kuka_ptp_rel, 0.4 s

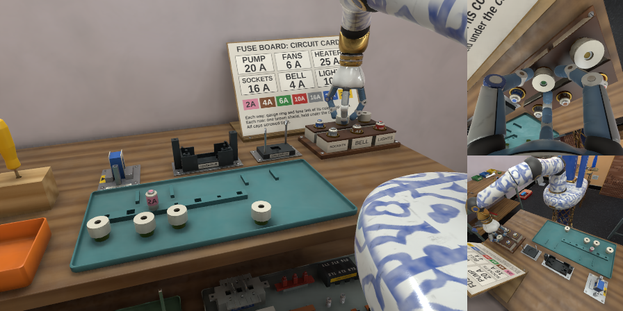R joints -7 71 -49 56 50 72 123, 661 -133 73, 0 2 -100, -92 -38 0, 43, tips 0 -30 146, 28 10 146, -22 19 145. Torso joints 580. Base. Camera -110 384 371, 88 -20 -43, -24 -97 -4

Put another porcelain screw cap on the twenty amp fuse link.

PTP_REL {A1 -3.90, A2 -6.01, A3 -1.62, A4 6.13, A5 -1.87, A6 1.38, A7 -12.69}
GRIP(47.0)
SET_thumb({thumb_x 0.0, thumb_y -1.3, thumb_z 0.0})
SET_index({index_x -0.4, index_y 2.4, index_z -0.2})
SET_middle({middle_x -2.1, middle_y -1.1, middle_z 0.4})
